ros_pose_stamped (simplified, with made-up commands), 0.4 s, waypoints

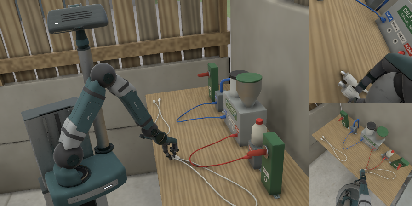R 1 488 861, 10 2 -99, -24 97 0, 3, tips 16 34 124, 16 58 125, 7 44 66. Base. Camera 1182 -121 1780, -82 38 -42, 46 88 -11
pose: {position: {x: 0.0009, y: 0.4880, z: 0.8609}, orientation: {x: -0.121, y: 0.991, z: 0.005, w: 0.053}}
gripper: {position: 0.0025}
thumb: {thumb_x: 0.0157, thumb_y: 0.0337, thumb_z: 0.1237}
index: {index_x: 0.0165, index_y: 0.0585, index_z: 0.1253}
middle: {middle_x: 0.0068, middle_y: 0.0439, middle_z: 0.0657}
base: {forward: 0.0000, left: 0.0000, turn_left: 0.000}

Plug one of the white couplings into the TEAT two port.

pose: {position: {x: 0.0010, y: 0.4878, z: 0.9003}, orientation: {x: -0.123, y: 0.991, z: 0.005, w: 0.051}}
gripper: {position: 0.0000}
thumb: {thumb_x: 0.0184, thumb_y: 0.0609, thumb_z: 0.1127}
index: {index_x: 0.0207, index_y: 0.0323, index_z: 0.1127}
middle: {middle_x: 0.0068, middle_y: 0.0450, middle_z: 0.0628}
base: {forward: -0.0001, left: 0.0000, turn_left: 0.000}
